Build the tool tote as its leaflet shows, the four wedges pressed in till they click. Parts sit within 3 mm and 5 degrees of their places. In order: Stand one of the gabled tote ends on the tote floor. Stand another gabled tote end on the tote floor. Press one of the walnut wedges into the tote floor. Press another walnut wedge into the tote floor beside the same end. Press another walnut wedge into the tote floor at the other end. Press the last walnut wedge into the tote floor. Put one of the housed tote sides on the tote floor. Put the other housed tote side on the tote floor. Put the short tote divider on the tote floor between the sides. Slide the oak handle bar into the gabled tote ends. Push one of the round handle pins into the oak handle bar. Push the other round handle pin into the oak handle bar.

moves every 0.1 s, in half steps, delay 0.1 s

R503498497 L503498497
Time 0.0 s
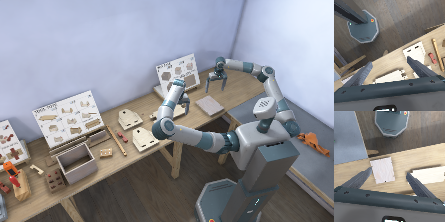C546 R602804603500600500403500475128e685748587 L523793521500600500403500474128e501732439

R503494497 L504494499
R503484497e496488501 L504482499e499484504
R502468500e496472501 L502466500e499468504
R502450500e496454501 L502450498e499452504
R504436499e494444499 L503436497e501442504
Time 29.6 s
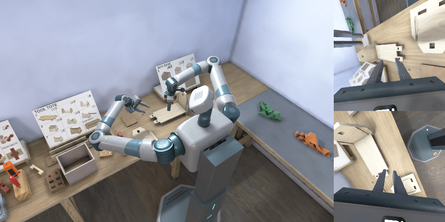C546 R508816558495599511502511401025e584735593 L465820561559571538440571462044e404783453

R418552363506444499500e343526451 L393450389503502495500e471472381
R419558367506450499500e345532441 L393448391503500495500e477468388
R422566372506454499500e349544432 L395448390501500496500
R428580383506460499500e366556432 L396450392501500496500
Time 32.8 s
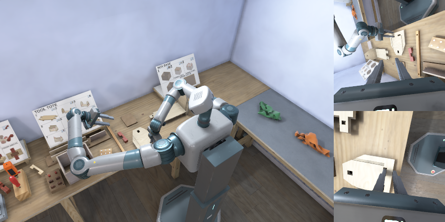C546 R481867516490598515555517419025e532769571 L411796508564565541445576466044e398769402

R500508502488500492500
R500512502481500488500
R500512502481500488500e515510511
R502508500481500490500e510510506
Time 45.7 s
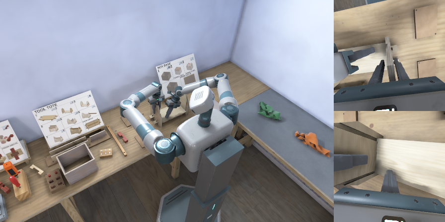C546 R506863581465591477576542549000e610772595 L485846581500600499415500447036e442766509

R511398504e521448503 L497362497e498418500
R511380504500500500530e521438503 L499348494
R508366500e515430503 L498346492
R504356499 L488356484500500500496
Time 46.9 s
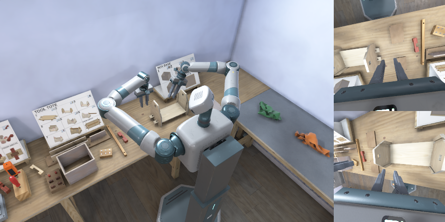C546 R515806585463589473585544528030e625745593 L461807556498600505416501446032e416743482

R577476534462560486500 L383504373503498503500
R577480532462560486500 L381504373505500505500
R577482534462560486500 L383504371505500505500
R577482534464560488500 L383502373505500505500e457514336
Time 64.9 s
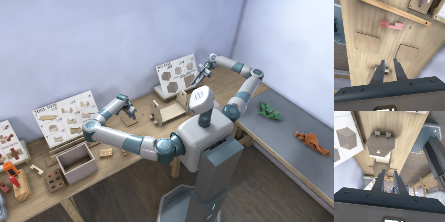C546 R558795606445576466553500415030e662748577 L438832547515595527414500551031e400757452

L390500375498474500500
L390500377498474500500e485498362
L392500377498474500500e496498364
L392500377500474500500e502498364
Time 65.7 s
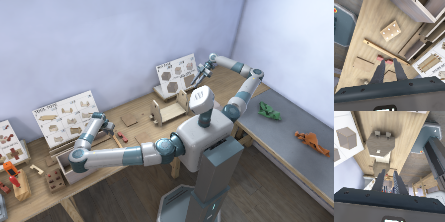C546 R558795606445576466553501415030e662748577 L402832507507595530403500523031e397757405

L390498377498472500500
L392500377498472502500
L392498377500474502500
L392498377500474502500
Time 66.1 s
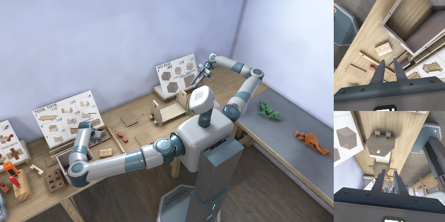C546 R557795606445577466553501415030e662747577 L381833485501595531400500505031e403758382

L392498375500474500500
L392500375500474500500
L390498375500472502500
L390500377498472502500
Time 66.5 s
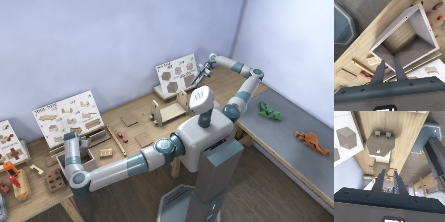C546 R557795606445577466553501415030e662747577 L365833467498595531400500493031e407758373

L392498377498472502500
L392498377498474502500
L392498375500474502500
L392500375500474502500
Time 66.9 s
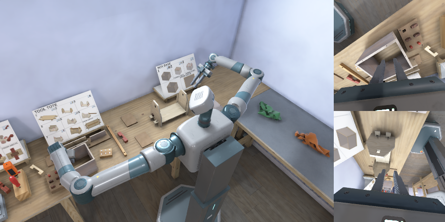C546 R557795606445577466553501415030e662747577 L345833444492595530403500476031e411757365

L392506377500472502500
L395518380500470502500
L412544401500468502500
L434572425502466502500
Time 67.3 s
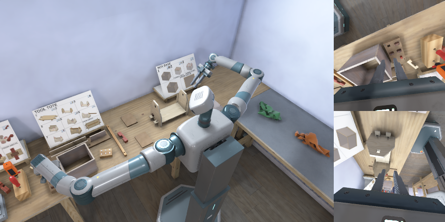C546 R557795606445577466553501415030e662747577 L329834427488595530407500462031e411757365

L461600455503468503500
L481612478505470503500
L494596493503480503500
L500568498
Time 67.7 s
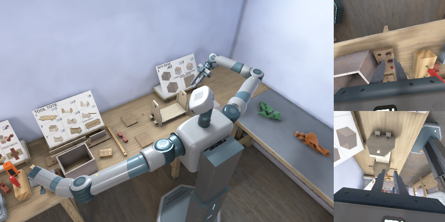C546 R557795606445577466553501415030e662747577 L322850419483594529415501447031e409760368

L502536500500496502500
hold
hold
hold
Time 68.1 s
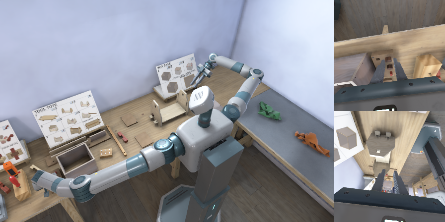C546 R557795606445577466553501415030e662747577 L322857419481594529417500444031e408762370

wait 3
L504496501
L505496503
hold
hold
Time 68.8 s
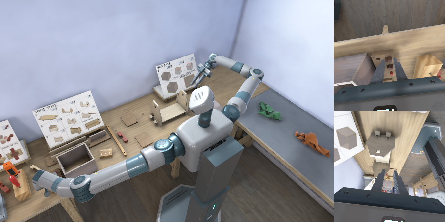C546 R557795606445577466553501415030e662747577 L322857420481594529417500444031e408762370

hold
L505502497
L509508494
L508514492
L507516494
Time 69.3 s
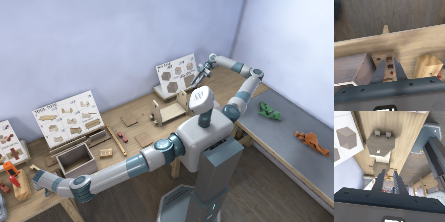C546 R557795606445577466553500415030e662747577 L323858419481594529417500444031e409762370

L503518497
L504520499
L502518500
L502512500
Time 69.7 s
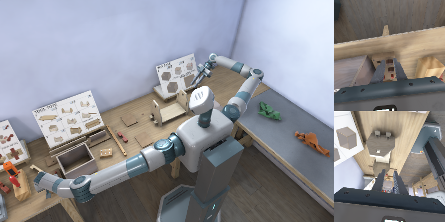C546 R557795606445577466553501415030e662747577 L323861419481594529417500444031e408762370

L502506500
L504502499500500500469
hold
hold
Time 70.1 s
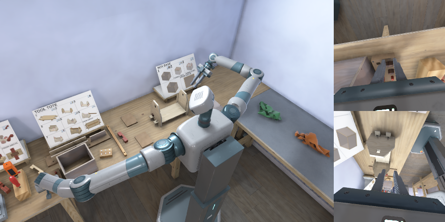C546 R557795606445577466553501415030e662747577 L323863419481594529417500444024e408763371

hold
L502496500
L502478498
L502458498
L502438498
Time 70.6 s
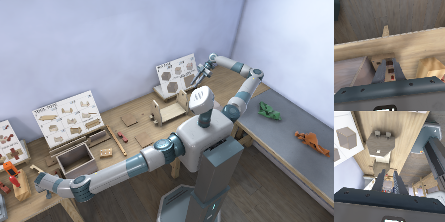C546 R557795606445577466553500415030e662747577 L323861419481594529417500444025e408762370

L502426500500502500500
L504398499498510498500
L507370505496520499500
L522354516494530499500
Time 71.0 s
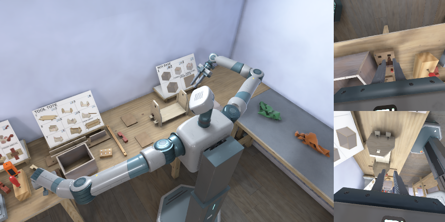C546 R557795606445577466553501415030e662747577 L323849419482594529416500446025e410760367

L540358534494536499500
L570390564496538499500
L596428589498538498500
L614464605498536498500
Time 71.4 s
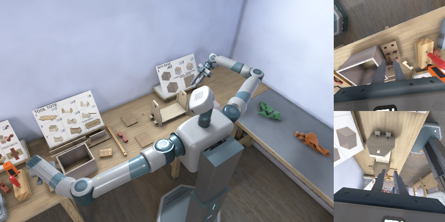C546 R557795606445577466553501415030e662747577 L330828425487595529407499464025e412756364

L622486614500532498500
L625496615502532498500
L625498617502530498500
L625498617502530498500
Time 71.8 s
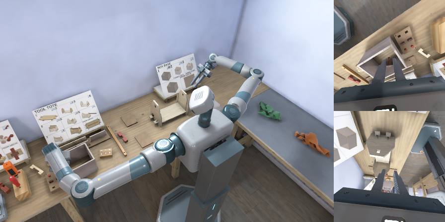C546 R557795606445577466553500415030e662747577 L349825444493595529402498481025e413756362

L625498619502530498500
L625500617502530498500
L625500617502532498500
Re496500501 L625500615502532498500e467508563
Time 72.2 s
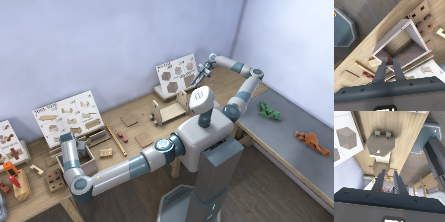C546 R557795606445577466553500415030e662747577 L369825463498595530400499498025e410756366

L625498615502530498500
L622498614502530498500
L622498614502530498500
L622498614502530498500e461512601
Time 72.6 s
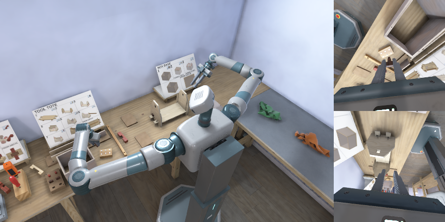C546 R557795606445577466553500415030e662747577 L389825482504595530401499515025e405758377

L622498614502530498500e463508609
L622498614502530498500
L622498612502530500500
L622496612500530500500
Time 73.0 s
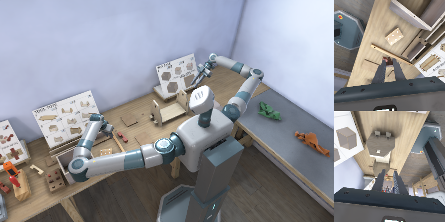C546 R557795606445577466553500415030e662748577 L411825504511595529406500534025e398760399

L622498612500530500500
L622498612502530498500e491510652
L622498612502530498500e500508656
L620498612502530498500e509506658
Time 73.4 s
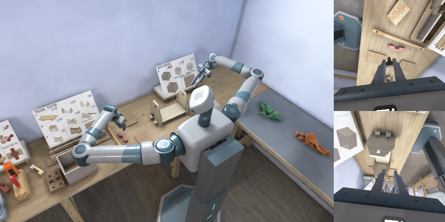C546 R557795606445577466553500415030e662748577 L429825520515595527412501548025e396762417

L622498612502530500500e517508658
L622498612502528500500e528508660
L620496612502528500500e538506658
L620496612502528500500e548506655
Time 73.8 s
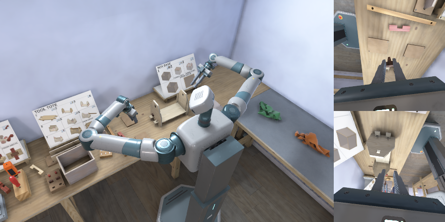C546 R558795606445577466553500415030e662748577 L449825539520595524421501562025e398763442

L619498610502530500500e557506651
L619508608504530499500e566512645
L614520603504530499500e571520634
L597550585504528499500e568536610
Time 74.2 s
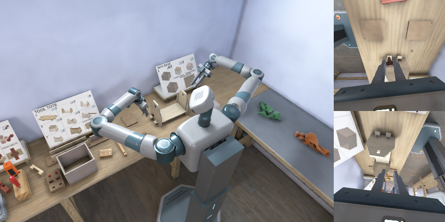C546 R558795606445577466553500415030e662748577 L468826558524595520433501574025e407764468

L576578563503526497500e557554577
L550600538503520497500e544566549
L532608522505514497500e530570524
L522600514
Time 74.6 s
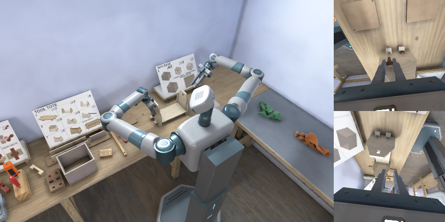C546 R558795606445577466553500415030e662748577 L481838569528594517445502583025e417770483

L518588508
L516566507
L511546504500500502500
L506524501
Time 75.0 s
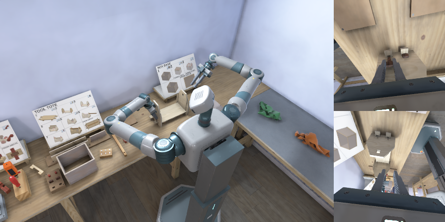C546 R558795606445577466553501415030e662748577 L484853571529594518446500584025e421781485

hold
hold
hold
hold
L500498498
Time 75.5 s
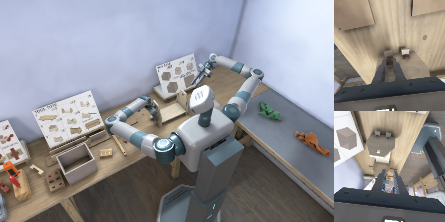C546 R558795606445577466553501415030e662748577 L485855571529594518446500584025e421782486

L497498497
hold
L497498495
hold
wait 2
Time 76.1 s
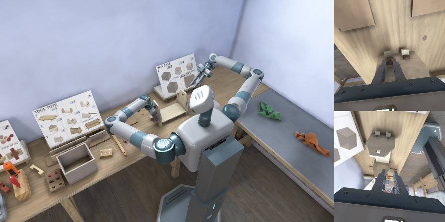C546 R558795606445577466553500415030e662748577 L484855571529594518446500584025e421782486

L502500498
L504500499
L506500501
L506500501
L504504499
